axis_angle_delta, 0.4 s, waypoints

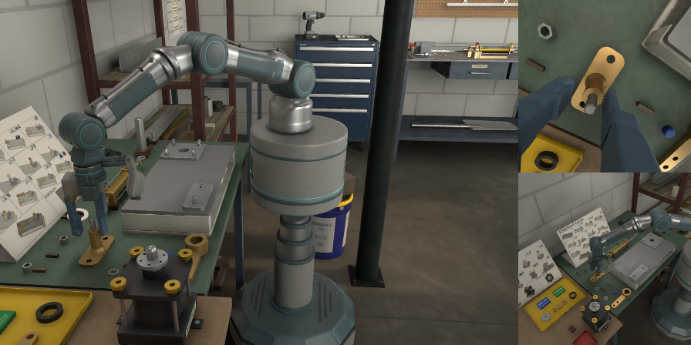R 455 613 887, 0 -1 -100, -96 -29 1, 40. Base. Camera -32 1458 1441, 11 -91 -41, -99 -12 0

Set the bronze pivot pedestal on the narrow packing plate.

position: 0.1 0.0 -2.1; rotation: 0.90 -0.41 0.16 0.1
base: 0.0 0.0 0.0
